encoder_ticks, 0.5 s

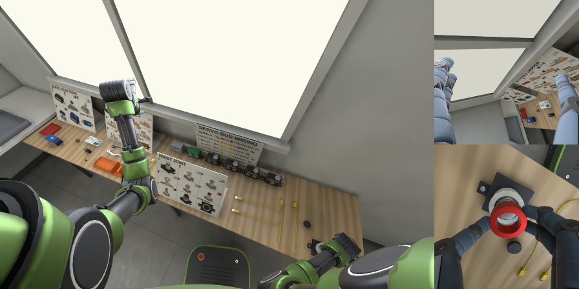R joints 61 -14 92 -13 -40 -161, 235 -527 824, -1 1 -100, -29 96 1, 37, tips 0 -27 145, 12 27 147, -12 27 147. L joints 20 29 108 0 -111 0, 695 444 1285, 86 31 -41, -38 -14 -91, 126, tips 0 75 145, 12 -74 147, -12 -74 147. Torso joints 785. Base. Camera 106 8 1781, 59 6 -81, 11 -99 0
2740,1892,3096,1906,1590,218,37,0,-27,145,12,27,147,-12,27,147,2276,2377,3275,2048,789,2050,126,0,75,145,12,-74,147,-12,-74,147,785,0,0,2048

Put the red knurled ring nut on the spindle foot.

2746,1906,3074,1917,1582,206,22,0,-5,137,12,7,141,-12,7,141,2275,2377,3275,2048,789,2050,126,0,75,145,12,-74,147,-12,-74,147,785,0,0,2048
